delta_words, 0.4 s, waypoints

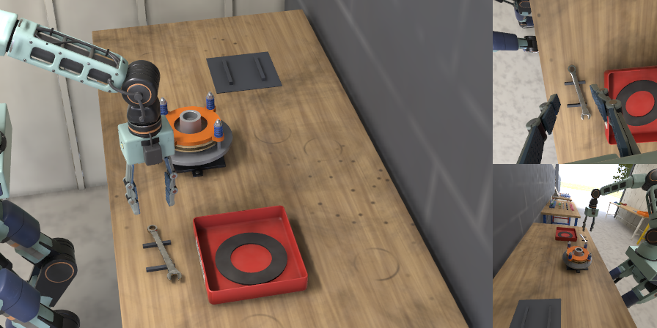R -200 1104 1253, -1 100 0, 93 0 36, 60. Base. Camera 1231, 0 63 78, 100 1 0

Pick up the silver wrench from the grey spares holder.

R left 1 down 12 away 7 ccw 2 B500500500
